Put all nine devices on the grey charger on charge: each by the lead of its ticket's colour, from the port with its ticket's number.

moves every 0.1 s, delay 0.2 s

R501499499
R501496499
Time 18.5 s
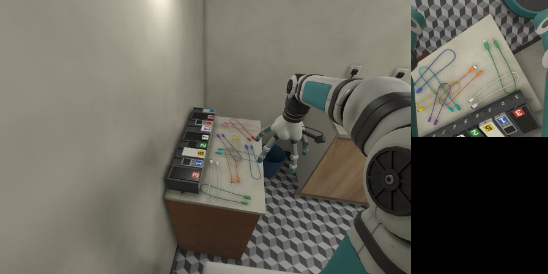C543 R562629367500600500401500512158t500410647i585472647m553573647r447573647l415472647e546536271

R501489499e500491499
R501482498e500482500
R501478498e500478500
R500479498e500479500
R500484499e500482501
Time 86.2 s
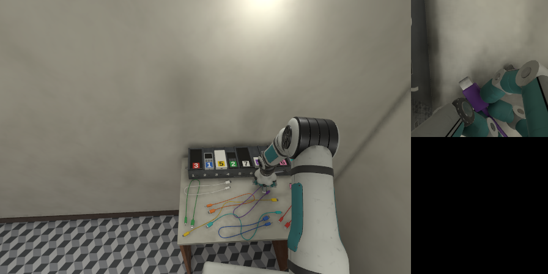C543 R575726394518597514425523438023t500528600i514496633m509512631r490513631l485496633e555579330

hold
Rm496497498r504497498
Rt500500501
hold
R502497498
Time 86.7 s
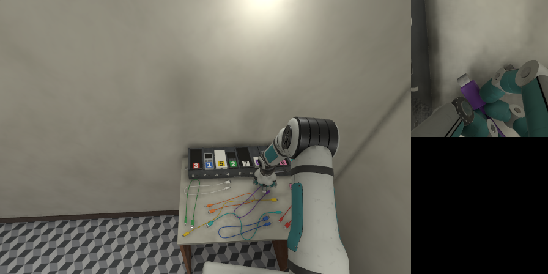C543 R575726394518597514425523438020t500528599i514496633m508510631r491510631l485496633e555579330

R505492494500501500500
R501489487499500500500
R483490477497497501500
R466492474496494501500
R455495478496491500500
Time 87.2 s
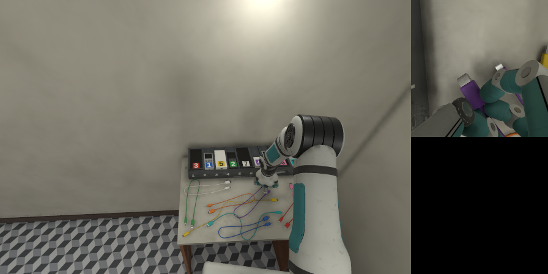C543 R572722388517598513425521437020t500528600i514496633m508510631r491510631l485496633e554574327

R451497485497487500500
R451497490500482502500
R453497494503477503500
R458498501507471504500
R466500508509470504500
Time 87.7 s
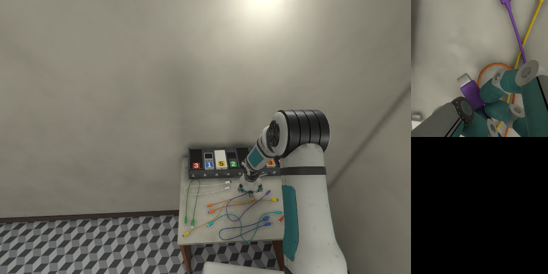C543 R547720381512598515447519417020t500528600i514496633m508510631r491510631l485496633e541569324

R477502514508474502500
R485504520508478500500
R492506525512481501500
R497507525513484502500
R499508519510489501500
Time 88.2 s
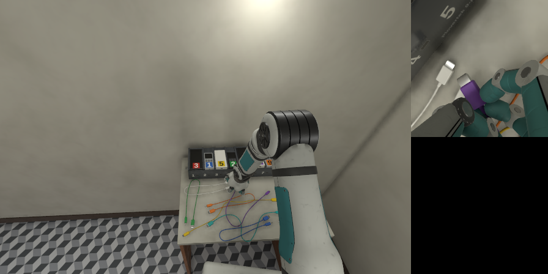C543 R534722392498594535489534407020t500528600i514496633m508510631r491510631l485496633e539571326

R500505514507494500500
R501502506503497500500
hold
hold
hold
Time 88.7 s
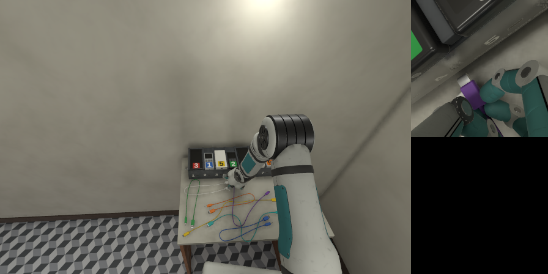C543 R533725398493590543500543410020t500528600i514496633m508510631r491510631l485496633e540576328

hold
hold
hold
R501498499
hold
R501499499
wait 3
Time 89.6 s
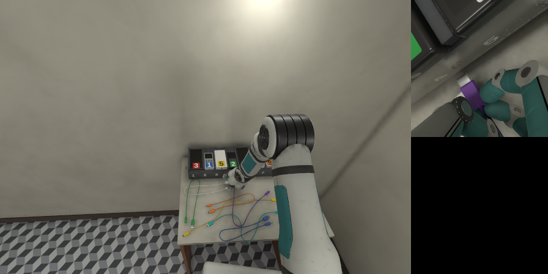C543 R533725398493590543500543410020t500528600i514496633m508510631r491510631l485496633e540576328

R501499503502500500500
R501500506503500500500
R501500506
R501499505501500500500
R501498504501500500500
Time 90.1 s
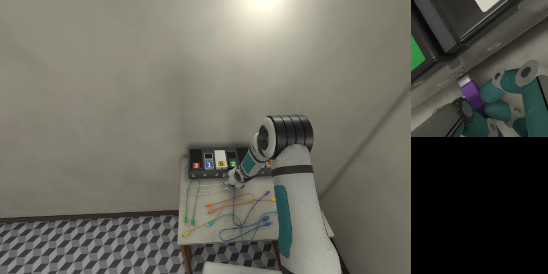C543 R534725400493589545500545411020t500528600i514496633m508510631r491510631l485496633e540576329

R500497504502500500500
R500496505503500500500
R500496505503500500500
R501496507503500501500
R500496508
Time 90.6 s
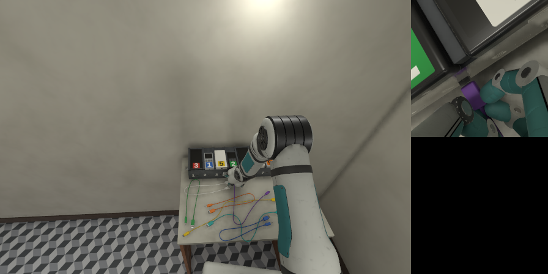C543 R534724403493588548500548412020t500528600i514496633m508510631r491511631l485497633e540577330

R500496508
R500496509
R500497510
R500496509
Ri495500497r504495497
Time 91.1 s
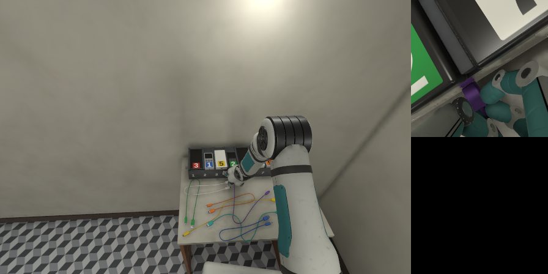C543 R533724405492587548500549413022t500528600i513497632m508512631r491512631l485497633e540578330

R501497508502500500500
hold
hold
R501498504t500500499
R501498501i496500497m498497499r503497498l504500498
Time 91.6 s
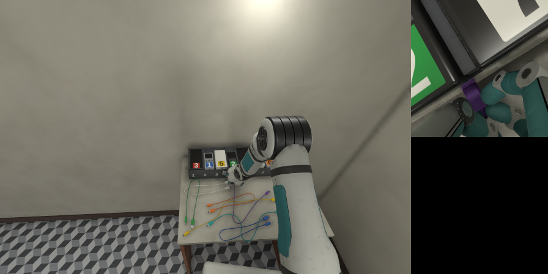C543 R534724405493587549500549413022t500528600i513498632m508512631r491512631l485498633e540578331

R501498501
R501498501t500500499l504501497
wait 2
Rt500500501i502499500m501502500r499502500l498499500
hold
Rt500500502
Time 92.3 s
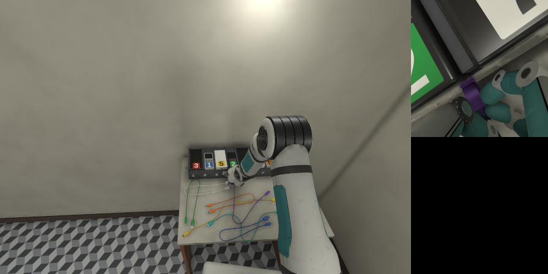C543 R534724404493587550500550413022t500528598i513497632m508512631r490512631l484497633e540577330

Ri504498503m503503503r498504503l496497503
Rt500500499i504498503m504502503r498504503
Rt500499499i504498503m505502503r498504503l496498503
Ri504498503m505502503r498504503l495498503
Rt500500499i505499503m503504503r497504502
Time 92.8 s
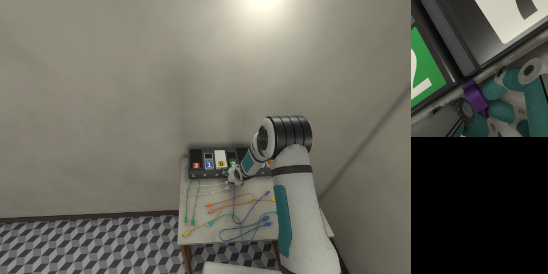C543 R534724405493586550500550413029t500528599i518495635m512515633r488517634l480494636e540577330

Ri505498503m502504503r497504502l495498502
Ri505498502m502505502r497504502l495498502
Rt500500501i505498502m502505502r497504502l495498502
Ri505498502m502504502r497504502l495498502
R501498498t500500502i520493506m512517506r488517506l480493506
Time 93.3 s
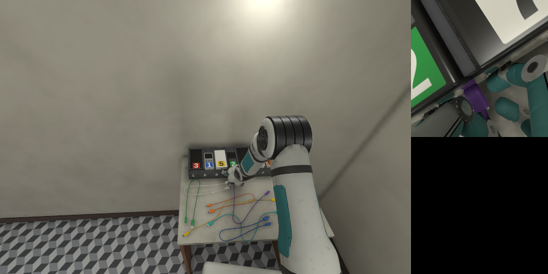C543 R533724405493586550500550413038t500528598i525492638m515521637r484522637l473492639e540577330

R501495495i520493506m512517506r488517506l480493505
R501490492i521493505m513517505r487517505l480492504
R501483488i521492503m513518503r487517502l479490502
R501477485i522493501m512516502r489514502l479491500
R501470483i520493500m510513501r492511502l481494500
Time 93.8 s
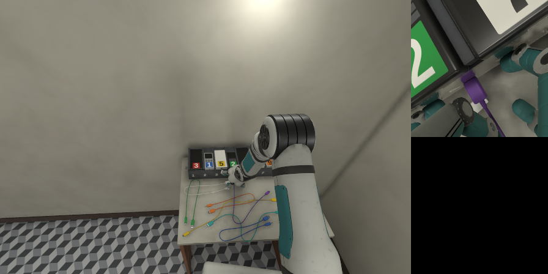C543 R534720401493586550500550413071t500528600i549484646m530541644r469543644l450483645e540573327

R501467483i514495500m507510501r494508502l487497500
R501470487i510497501m505508501r495507501l492499501
R501477492i507498501m505507501r495507501l494499501
R501487496i507498501m505506501r495507501l494498501
Ri507498500m505506500r496506501l494498501
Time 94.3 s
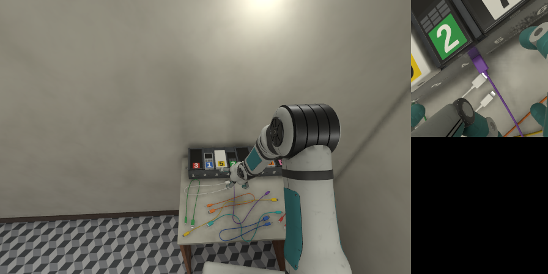C543 R534705395493586550500550414097t500528600i572477647m542558646r458557646l429477646e541560316

R501499499i506498500m504506500r496506500l494498500
Rm504506500r496506500
Rt500497514i485505499m492490499r507490499l515505499
Rt500481539i456515481m474464481r526465481l544514481
Rt500476541i450516464m469458464r531458464l550516464
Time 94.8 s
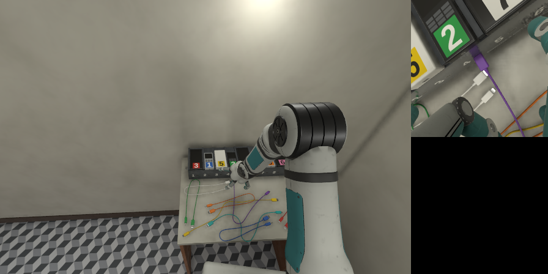C543 R534704394493586550500550413111t500528600i579474647m548566647r452566647l422475647e541559315

Rt500476530
hold
Ri497501493
Rt500498502i498501495m499499495r501499495l501500496
Rt500499501m500499497
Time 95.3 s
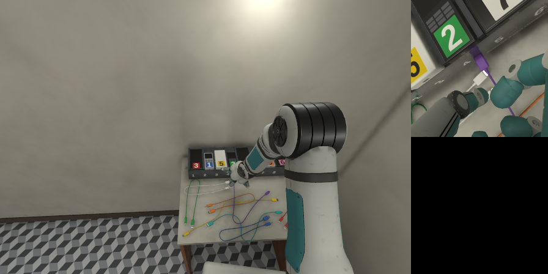C543 R534704394493586550500550413022t500501645i527491612m516523611r484523612l474491611e541559315

hold
Rt500507494i492503503l508503503
Rt500520480i492503503l508503503
Rt500520479i502499507l498500507
Rt500516479i507497508l493498508
Rt500510480i509497509l491497509
Rt500507481i506498507l494498507
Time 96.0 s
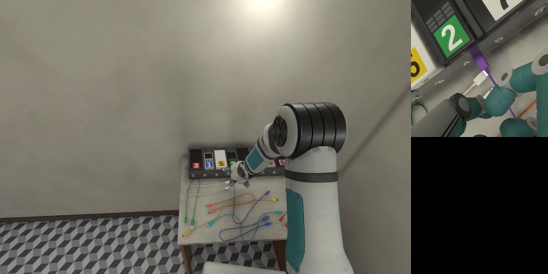C543 R534704394493586550500550413033t500519628i522493613m516522609r484522608l478493614e541559315

Rt500504481i504499507l496498507
Rt500502487i504499506l496499506
Ri503499506l496499506
Ri504499506l496499506
Ri504499506l496499506
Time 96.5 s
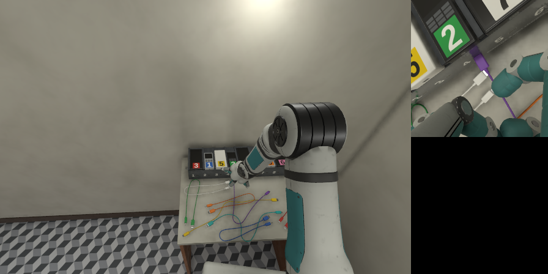C543 R534704394493586550500550413039t500528601i531490625m516522609r484522608l469490626e541559315

Ri504499506l496498506
Ri505498505l495498505
R502499499500501500500i505498505l495498505
R507497497499503501500i505498505l495498505
R513496496498506502500i505498505l495498505
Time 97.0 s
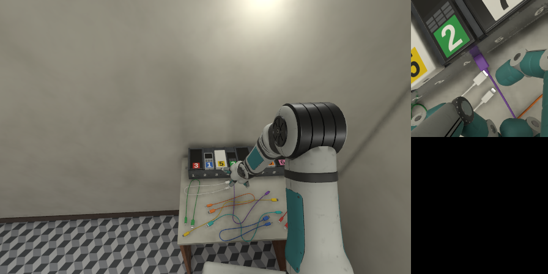C543 R534704394493586550500550413039t500528600i537488634m516522609r484522608l462488634e541559315

R522502493495512502500i505498505l494498504
R529509491492517503500i506498504l494498504
R530511492491518502500i506498504l494498504
R528510494490517501500i506498504l494498504
R527510493492518502500i506498503l494498503
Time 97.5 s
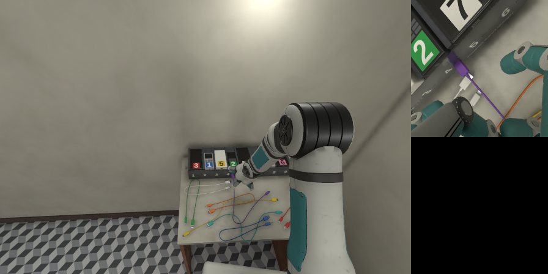C543 R543705392498590544483543411039t500528600i545485641m516522609r484522608l455485641e544559316

R528510493494520503500i507498503l494498503
R533512491494523503500i506498502l495499502
R537514490492526502500
R541517490491528500500l498500501
R542519490492528499500
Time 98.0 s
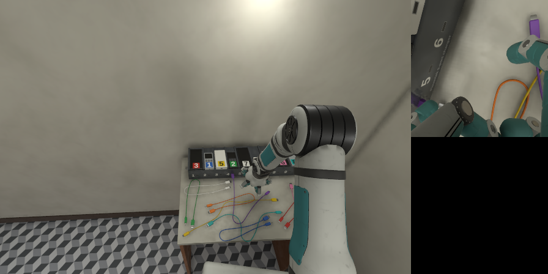C543 R559712387507595529449529419039t500528600i554482646m516522609r484522608l446482646e550563319

R531519492494521499500
R517517495496512499500
R506510497498505499500
R501502499500501499500
R500499499
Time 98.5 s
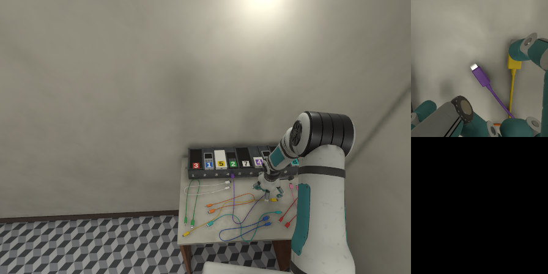C543 R576723382516598512419519444039t500528600i556482646m516522609r484522608l443482647e557573325

hold
hold
hold
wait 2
Ri495502500l507502500
Ri497501502l503501501
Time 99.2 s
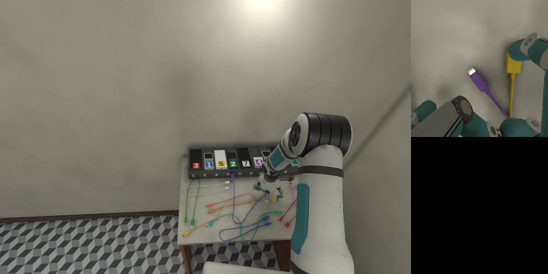C543 R576724382517598511419520445039t500528600i556482646m516522609r484522608l443482647e557573326

Rl503501501
Ri493503499l507502499
Ri493503499l507502499
Ri493503499l507502499
Ri493502499l507502499
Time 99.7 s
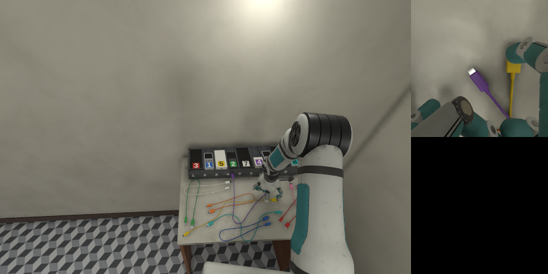C543 R576724382517598511419520445039t500528600i549484646m516522609r484522608l451484647e557573326

Ri493502499l507502499
Rt500500501i493502499l507502499
Ri493502498l507502498
Rt500500499i493502498l507502498
Rt500500499i493502498l507502498
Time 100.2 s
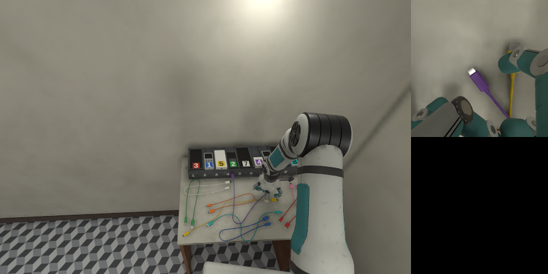C543 R576724382517598511419520445039t500528601i540487645m516522609r484522608l461487645e557573326

R501501499i492503497l508503497
R502508499i492503497l508503497
R502515500500499501500i492503497l508503497
R503514501i492502497l508503497
R503509501500499500500i492502496l508503496
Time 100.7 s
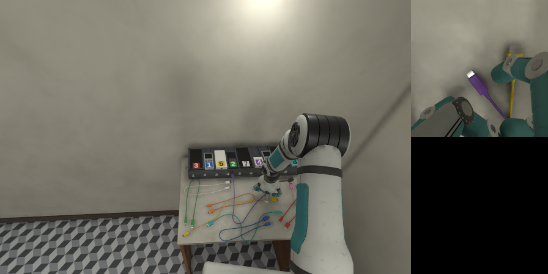C543 R577727382516598511419519444039t500528600i529491641m516522609r484522608l472491641e558576328

R503507500500498500500i492502496l508502496
R502507499i493502496l508502496
R501505499i493502496l507502496
R501502499i493503496l507503495
Ri493503495l507503495
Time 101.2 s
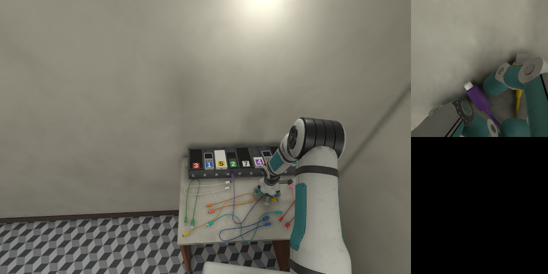C543 R578732383515598511420519443039t500528600i518494636m516522609r484522608l483494636e559580329

Ri493503495l507503495
Ri493502495l507502495
Ri493501495l507501495
hold
hold
R500496499
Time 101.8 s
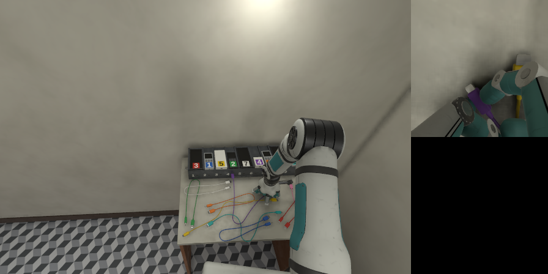C543 R578732383515598511420519443039t500528600i513497632m516522609r484522608l488497632e559580330

R500493499
R500491499
R501489499
R501487499
R500488499
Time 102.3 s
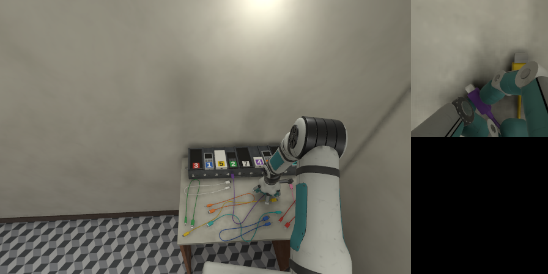C543 R578729383515598512420519443039t500528600i513497632m516522609r484522608l488497632e558577328

R500493499
hold
hold
R502496495500504500500
R505494489500509500500
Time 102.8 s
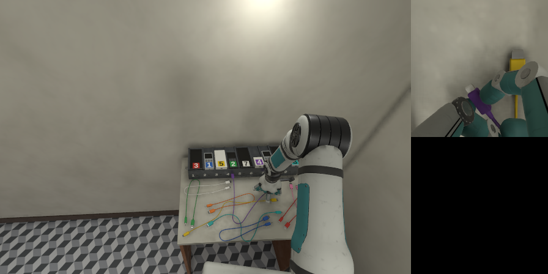C543 R578726383515598511420519443039t500528600i513497632m516522609r484522608l488497632e558575327

R508496482500515499500
R509500476500520498500
R509502475500522498500
R509503476500522498500
R509505476501522497500
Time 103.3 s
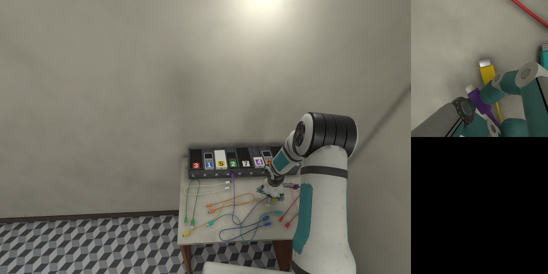C543 R582725373520598506407521469039t500528600i513497632m516522609r484522608l488497632e559572325

R509508478501521497500
R506512485501516498500
R502514494501510498500
R500509499500505499500
hold
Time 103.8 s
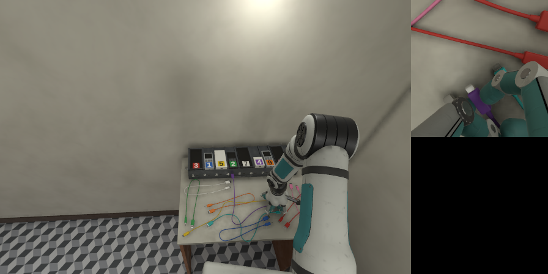C543 R585731364525597500403525501039t500528600i513497632m516522609r484522608l488497632e560575327

hold
hold
Ri496500497l504500497
hold
hold
Ri501500500l499500500
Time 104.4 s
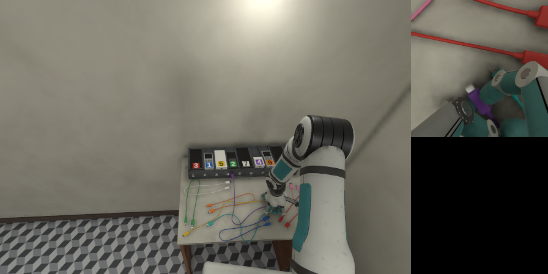C543 R585731364526597499403526502039t500528600i513497632m516522609r484522608l488497632e560576327

hold
Ri501499500l499499500
Ri501498501l499498501
Ri502498501l499498501
Ri502499501l498499501
Ri502500501l498500501
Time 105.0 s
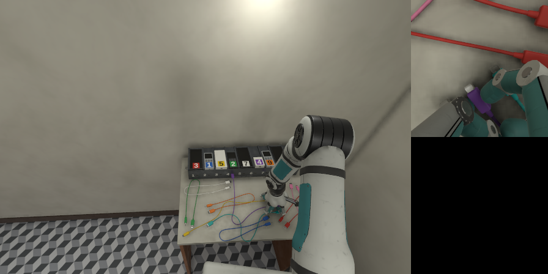C543 R585731364526597499403526502039t500528600i514496633m516522609r484522608l487496632e560576327

Ri502500501l498500501
Ri502499501l498499501
Ri502499501l498499501
Ri502499501l498499501
Ri502499501l498499501
Ri504499502l496499502
R501494497
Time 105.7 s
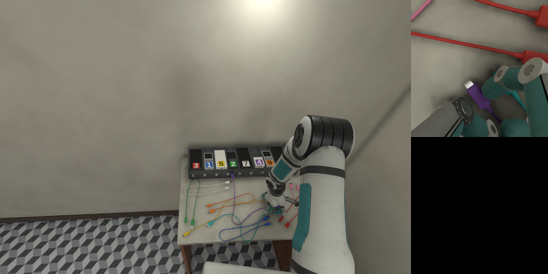C543 R585731364526597499403526502039t500528600i518494634m516522609r484522608l483495634e560576327

R501487495i504499502l496499502
R501478493i504499502l496499502
R501473493i504499502l496498502
R500482495i504499502l496498502
R500494498i504499502l496498502
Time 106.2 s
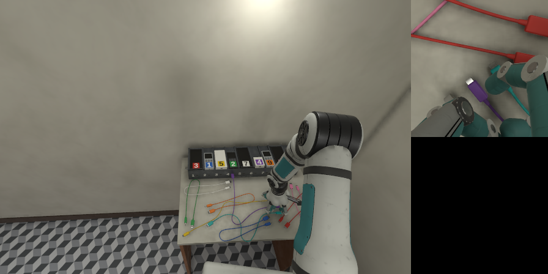C543 R585723362526597500403526502039t500528600i523493637m516522609r484522608l478493637e560569322

Ri504498502l496499502
Ri504498502l496499502
R500498501i520493506l480494506
R497495512501497500500i520493506l480493506
R494494523501493501500i521493505l479493505
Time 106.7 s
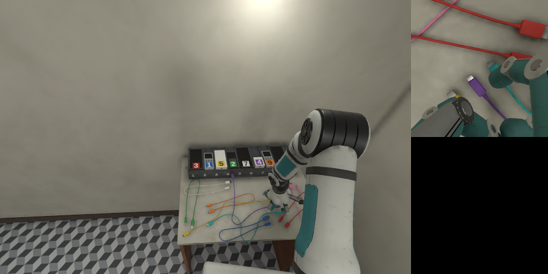C543 R585721362525597499403525502039t500528600i530490641m516522609r484522608l470490641e559568321

R493502526500492502500i516495503l483494503
R494511524499493503500i511497502
R497509514500495502500i507498501
R499503503
R500499498
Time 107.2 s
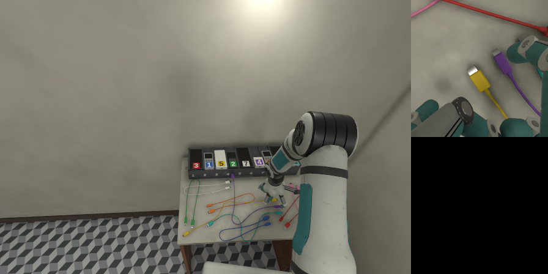C543 R582723374523597502403523491039t500528600i554482647m516522609r484522608l446482647e558572324

Rl499500500
hold
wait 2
Rt500500502
hold
Rt500500499
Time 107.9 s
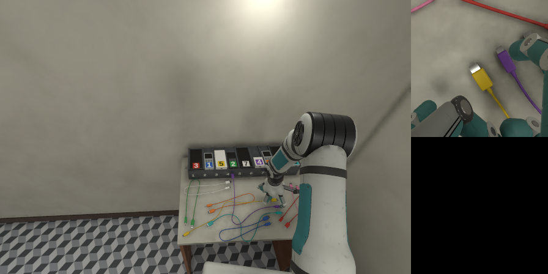C543 R582723374522597503403523490039t500528600i556482647m516522609r484522608l444482647e558572325

Rt500500499
Ri495502500l505502500
Ri498501501l502501501
hold
Rt500500502i495502500l505502500
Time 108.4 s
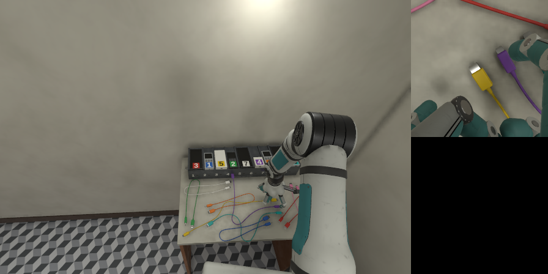C543 R582723374522597503403523490039t500528600i555482647m516522609r484522608l446482647e558572325

Rt500500501
Rt500500499
Ri495501499l505501499
Rt500500499i495501499l505501499
Ri495501499l505501499
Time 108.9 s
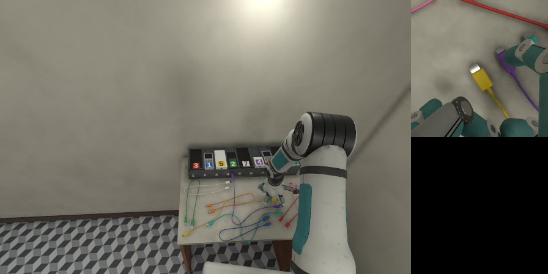C543 R582723374522597503403523490039t500528600i549484647m516522609r484522608l451484647e558572325

Rt500500501i495502499l505502499
Rt500500502i495502499l505502499
Ri495502499l505502499
Rt500500499i495501499l505502499
Ri492502498l508502498
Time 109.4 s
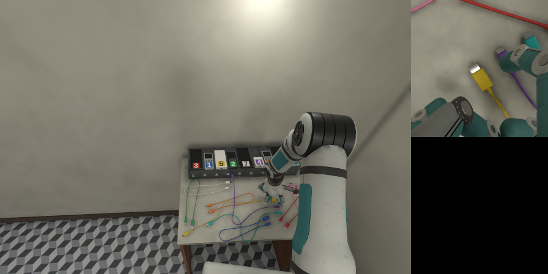C543 R582723374522597503403523490039t500528602i541487645m516522609r484522608l459487645e558572325

R500498499500501500500i492502498l508502498
R500496500500502500500i493503498l507502498
R501498500500502499500i493503497l507503497
R501503499500502499500i493503497l507503497
R500516499500502500500i493502497l507502497
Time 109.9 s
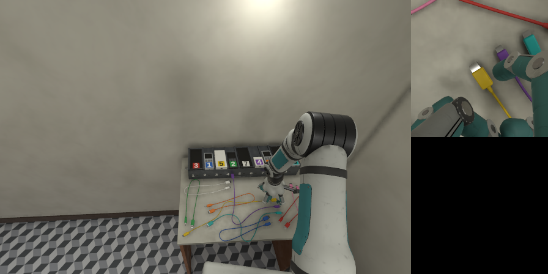C543 R582723374523597502403523492039t500528600i533489643m516522609r484522608l467489643e558572325

R500526499i493502497l507502497
R501520499500501500500i493502497l507502497
R501508499i493502497l507502497
R500502499i493502496l507502496
R500502499i494502496l506502496
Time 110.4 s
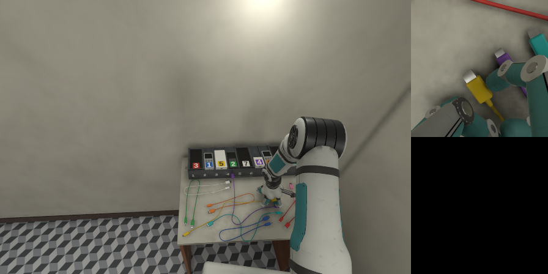C543 R582731374523597501403523494039t500528600i522493638m516522609r484522608l477493638e558579329

Ri494503496l506503496
Ri494503496l506503496
Ri494502496l506502496
Ri494502496l506502496
Ri494501496l506501496
